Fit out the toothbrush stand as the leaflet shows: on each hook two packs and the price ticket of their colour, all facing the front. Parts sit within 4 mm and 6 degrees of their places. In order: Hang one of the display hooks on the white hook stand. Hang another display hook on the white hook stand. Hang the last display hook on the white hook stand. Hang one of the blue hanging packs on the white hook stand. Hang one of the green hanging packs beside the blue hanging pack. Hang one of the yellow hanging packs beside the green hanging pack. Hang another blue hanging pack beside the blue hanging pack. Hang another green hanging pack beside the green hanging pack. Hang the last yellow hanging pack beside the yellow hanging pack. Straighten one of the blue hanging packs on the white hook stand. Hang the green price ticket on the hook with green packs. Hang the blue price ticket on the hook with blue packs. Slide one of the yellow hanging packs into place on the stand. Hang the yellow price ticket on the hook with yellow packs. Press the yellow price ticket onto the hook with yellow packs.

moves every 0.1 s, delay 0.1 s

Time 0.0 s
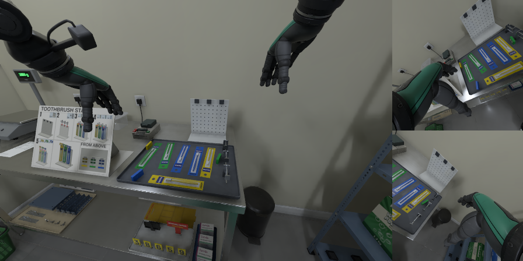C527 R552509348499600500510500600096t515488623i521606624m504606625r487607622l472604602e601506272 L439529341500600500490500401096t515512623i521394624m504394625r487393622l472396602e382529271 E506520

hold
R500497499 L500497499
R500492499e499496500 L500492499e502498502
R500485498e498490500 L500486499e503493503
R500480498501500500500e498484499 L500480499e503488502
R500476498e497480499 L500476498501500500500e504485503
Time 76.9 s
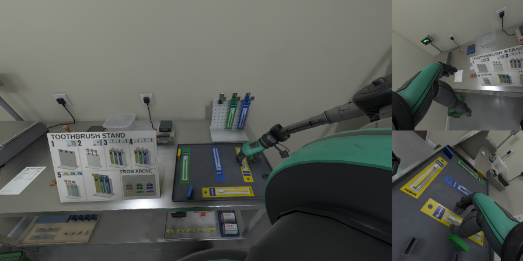C539 R565641364499600500400499501035t515522624i524572626m506571626r490541566l479539560e600530316 L380527294500600500552500415096t515512623i521394624m504394625r487393622l472396602e380537213 E469539

hold
R500501500
hold
hold
Rt500503500i500497500m501497500
Rt500505500i500494500m501494500
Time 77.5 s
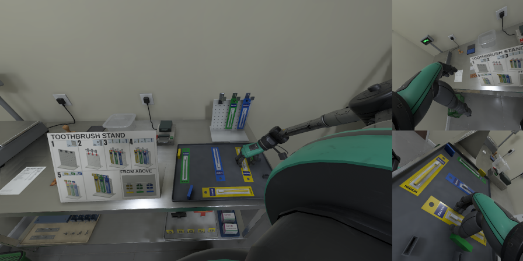C539 R565643365499600500400499501034t515522624i524571626m506571626r490541566l479539560e600531316 L380527294500600500552500415096t515512623i521394624m504394625r487393622l472396602e380537213 E469539

Rt500505500
Rt500505500i500494500m500494500
Rt500504500i500494500m500494500
Rt500499500i500494500m500499500
Rt501505499i500498499m499497499r500500499l500500499
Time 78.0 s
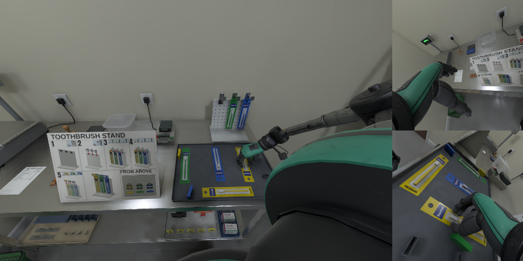C539 R565643365499600500400499501023t515526625i524564626m507564626r490541566l479539560e600531316 L380527294500600500552500415096t515512623i521394624m504394625r487393622l472396602e380537213 E469539

Rt501512497i499497498m499496497r500500497l500500498
Rt502518495i499495498m499493497l501500497
R500497500t501516496i499494498r500500497
R499493500i499492498m500492497r500500497l501501497
R499484500
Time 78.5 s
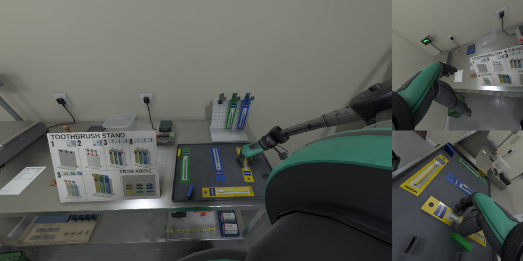C539 R565641365499600500400499501021t515528624i524564625m506564625r490541563l480539556e600530316 L380527294500600500552500415096t515512623i521394624m504394625r487393622l472396602e380537213 E469539

R499477500500501501500r500500497l500500498
R500473503500505505500r500500497l500500498
R500475505500509509500
R501480508499513514500i499493498r499501497l500501498
R501486510499516517500
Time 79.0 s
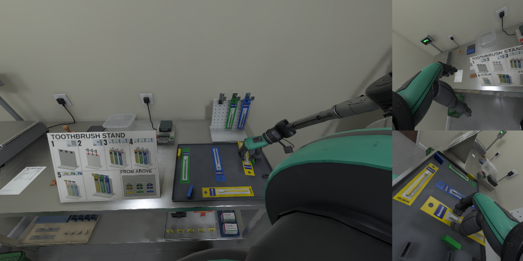C539 R565629367487599501402487513021t515528624i524564625m506564625r490541559l479540553e602522313 L380527294500600500552500415096t515512623i521394624m504394625r487393622l472396602e380537213 E469539

R501488512500518519500
R501489512500519519500r500501498l500501499
R502488511500519519500
R503488511500519520500
R504487511500519520500
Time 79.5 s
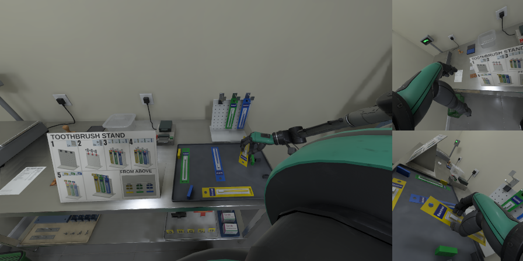C539 R565622373455589510422456544021t515528624i524564625m506564625r490542556l478541552e606527309 L380527294500600500552500415096t515512623i521394624m504394625r487393622l472396602e380537213 E469539

R504487511500519519500
R504487511500518519500
R504487511500518519500
R504487511500519519500
R503487511500519519500
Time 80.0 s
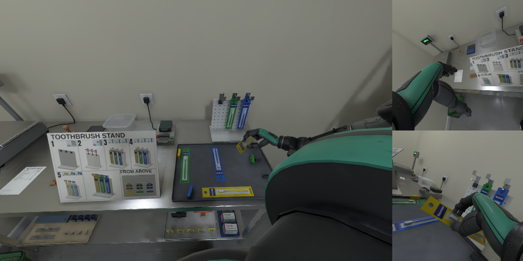C539 R566614380434569529461435565021t515528624i524564625m506564625r490542556l478541551e607530307 L380527294500600500552500415096t515512623i521394624m504394625r487393622l472396602e380537213 E469539

R503487510501519519500
R503487510501519519500
R502488511500519519500
R499489511500519519500
R497490510500519519500
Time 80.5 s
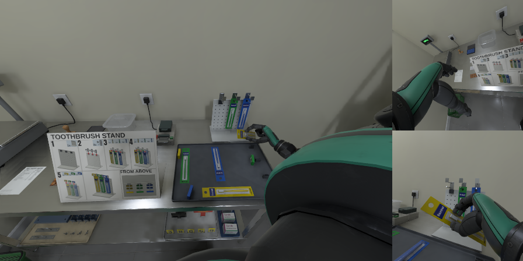C539 R567607387428544554509429570021t515528624i524564625m506564625r490542556l478541551e608533307 L380527294500600500552500415096t515512623i521394624m504394625r487393622l472396602e380537213 E469539

R496490510500519519500
R494491510500518519500
R491492511501518519500
R488494511501519519500
R485496510500519520500
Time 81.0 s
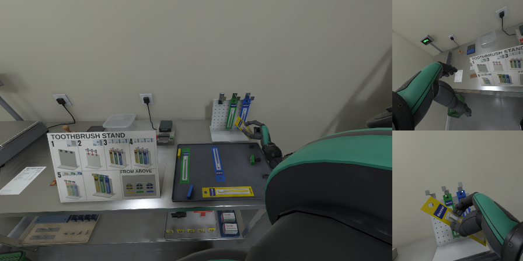C539 R564601393439519577555440559021t515528624i524564625m506564625r490542556l478541551e607541307 L380527294500600500552500415096t515512623i521394624m504394625r487393622l472396602e380537213 E469539

R482496510500519520500
R480497511500519519500
R477498511500518519500
R474499511500518519500t500515496m500493498r500501499l500501499
R471501511500518519500
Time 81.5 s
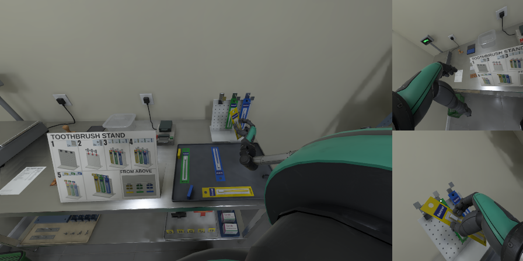C539 R554600399465502593588467534021t515528624i524564625m506564625r490542556l478541551e601559309 L380527294500600500552500415096t515512623i521394624m504394625r487393622l472396602e380537213 E469539

R469503511500518519500
R469503512501518518500
R470503513500517517500
R477502516500512512500
R486501519500507507500e470511511
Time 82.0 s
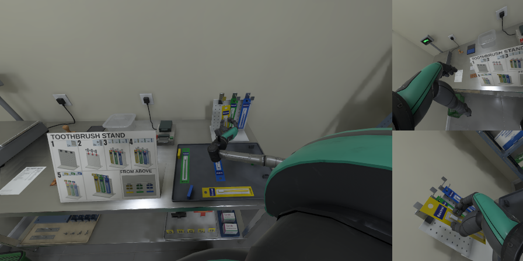C539 R540601406494495600600496505021t514528624i524564625m507564626r490543555l478542551e580580312 L380527294500600500552500415096t515512623i521394624m504394625r487393622l472396602e380537213 E469539

R494500518500503504500
R498499513
R501500506
Rt502515496
R500500500
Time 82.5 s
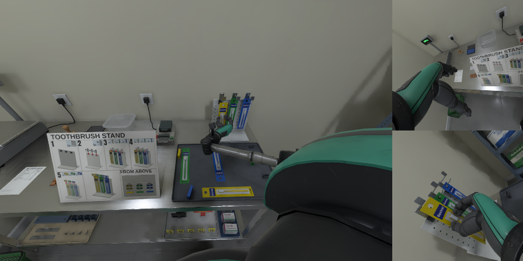C539 R539601412497495600600500503021t514528624i524564625m507564626r490543555l478542551e575581315 L380527294500600500552500415096t515512623i521394624m504394625r487393622l472396602e380537213 E469539

hold
hold
R500500502499500501500
R501501505499500502500
R500501508499501502500
R500501510499501502500
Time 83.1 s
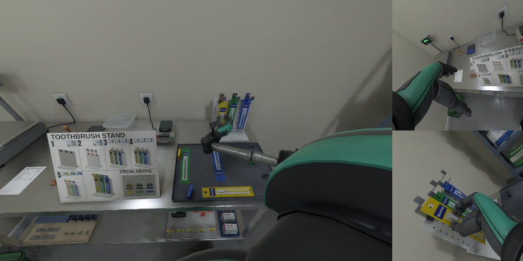C539 R539602414498496600600502502021t514528624i524564625m507564626r490543555l478542551e573581315 L380527294500600500552500415096t515512623i521394624m504394625r487393622l472396602e380537213 E469539

R500501513
R500501515
R499501517
R500499520t503515496m499492497
R500499520
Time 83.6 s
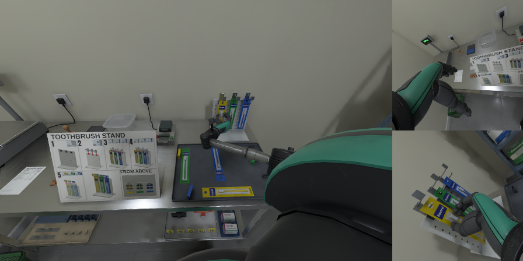C539 R539603423498496600600503502021t515528624i524564625m507564626r490543555l478542551e567581318 L380527294500600500552500415096t515512623i521394624m504394625r487393622l472396602e380537213 E469539

R500499519
R499501513
R500503507
R500503502
R500503500
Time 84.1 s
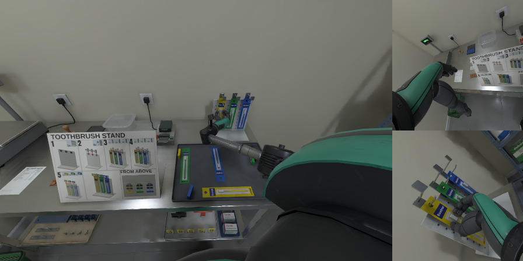C539 R539603429498497600600503502021t515528624i524564625m506564626r490543555l478542551e562581320 L380527294500600500552500415096t515512623i521394624m504394625r487393622l472396602e380537213 E469539

hold
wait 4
Rt500508498i499496499m500497499
Rt499500500i500499500m500499500
Rt500499500i500501500m500501500
Rt500499500i500502500m500502500
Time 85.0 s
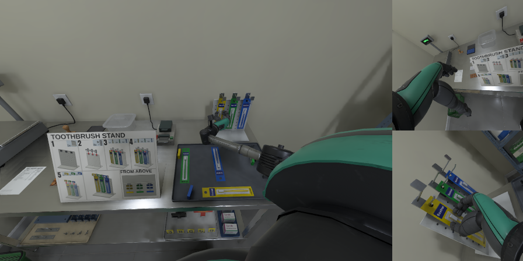C539 R539604429498497600600503502023t516526625i524564626m506564626r490543555l478542551e562581320 L380527294500600500552500415096t515512623i521394624m504394625r487393622l472396602e380537213 E469539

Rt500499500i500503500m500503500
Rt500498500i500503500m500503500
Rt500495500i500506500m500506500r500499504l500498503
Rt500497500
Ri500503500r500498507l501498506
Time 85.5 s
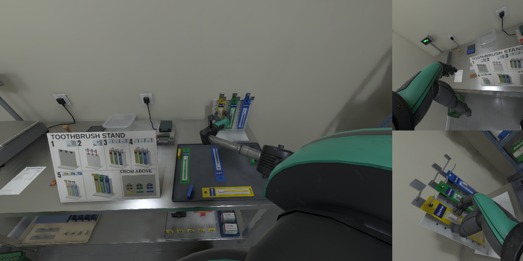C539 R539604429498497600600503502032t516523625i524570626m506570626r490542557l478541552e562581320 L380527294500600500552500415096t515512623i521394624m504394625r487393622l472396602e380537213 E469539

Rt499500500r500499504
R500499498m500500499r500500502
R500499495r500500502l500500502
R501500487l500500502
R501500477r500500502e519500494
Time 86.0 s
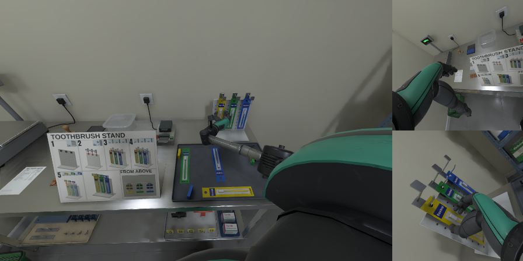C539 R539604427498497600600503502035t515522625i524572626m506572625r490541563l478540557e564582319 L380527294500600500552500415096t515512623i521394624m504394625r487393622l472396602e380537213 E469539

R501500466r500500502
R502499457501500500500l500500501
R500495455504499497500
R495490461508497492500r500499501
R490484472513495487500
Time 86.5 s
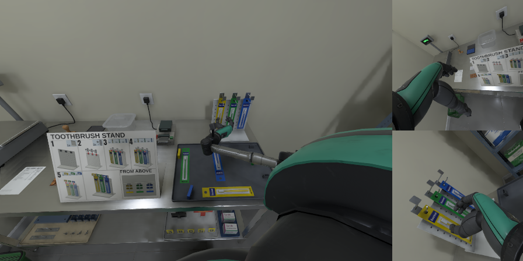C539 R539602408497494600600500503035t515522625i524572626m506572625r490541565l478539559e577582313 L380527294500600500552500415096t515512623i521394624m504394625r487393622l472396602e380537213 E469539

R486479482517493483500e504495501
R484476487520492480500e502493505
R483475489521491479500
R483477487520491479500
R483477486519491479500
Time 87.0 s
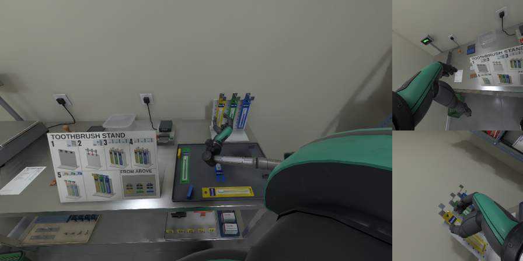C539 R530590398477467592593465511035t515522625i524572626m506572625r490540566l478539559e579579314 L380527294500600500552500415096t515512623i521394624m504394625r487393622l472396602e380537213 E469539

R484478485520491480500
R484480484521491480500
R483483483521491481500
R483483483522491482500
R483485482523492482500
